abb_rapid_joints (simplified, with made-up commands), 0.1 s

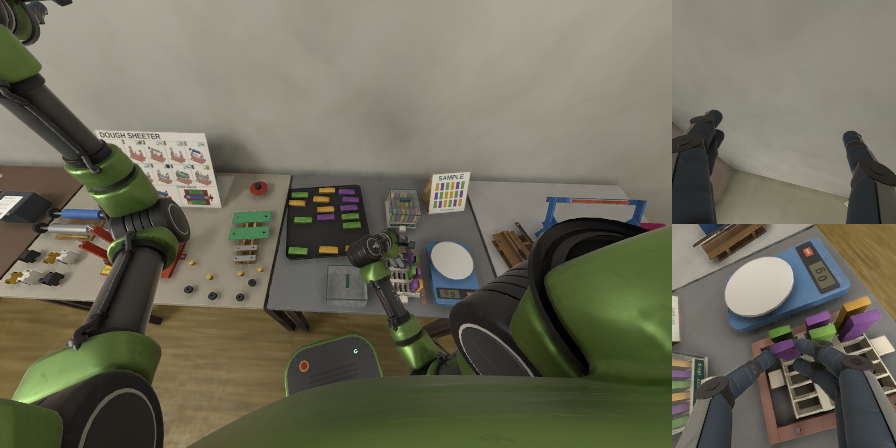R joints -14 -16 125 -60 -88 -159, 356 -333 77, -21 -64 -74, -86 48 -17, 21, tips 0 -19 146, 12 21 147, -12 17 146. L joints 11 63 114 -4 -110 -7, 714 346 728, 94 17 28, 26 16 -95, 126, tips 0 75 145, 12 -74 147, -12 -74 147. Torso joints 589. Base. Head -14 57. Camera 102 -16 781, 53 -13 -84, -24 -97 0
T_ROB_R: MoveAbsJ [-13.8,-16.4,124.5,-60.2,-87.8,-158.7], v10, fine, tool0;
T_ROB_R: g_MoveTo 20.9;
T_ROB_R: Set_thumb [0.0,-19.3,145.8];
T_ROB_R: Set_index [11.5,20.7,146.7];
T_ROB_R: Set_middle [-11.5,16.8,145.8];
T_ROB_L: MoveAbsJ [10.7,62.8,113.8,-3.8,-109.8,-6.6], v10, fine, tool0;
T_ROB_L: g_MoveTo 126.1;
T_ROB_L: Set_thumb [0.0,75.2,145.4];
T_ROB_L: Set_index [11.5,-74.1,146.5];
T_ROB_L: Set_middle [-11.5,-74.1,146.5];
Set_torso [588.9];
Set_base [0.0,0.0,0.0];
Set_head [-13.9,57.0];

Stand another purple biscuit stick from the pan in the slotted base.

T_ROB_R: Set_thumb [0.0,-19.8,145.8];
T_ROB_R: Set_index [11.5,21.2,146.7];
T_ROB_R: Set_middle [-11.5,17.0,145.8];
Set_base [-0.3,-0.1,0.0];
Set_head [-13.7,56.9];
